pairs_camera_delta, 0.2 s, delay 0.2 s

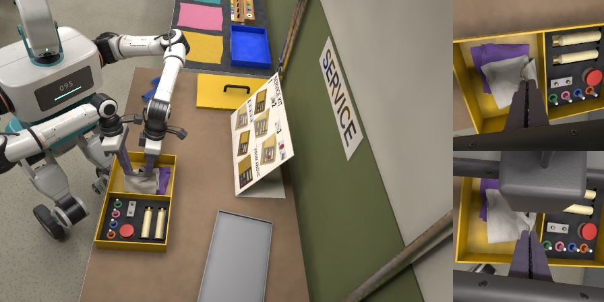R -331 64 1206, 10 76 65, 0 65 -76, 2. L -266 73 1223, -25 75 62, 7 65 -76, 3. Base. Camera 1131, 13 -63 -77

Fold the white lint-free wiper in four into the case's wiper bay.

R: position x=-9 y=-7 z=+28 rotation rx=-6.5 ry=+0.5 rz=+0.3 grip=-2 | L: position x=-6 y=-11 z=+23 rotation rx=-6.3 ry=-0.9 rz=-1.5 grip=-2
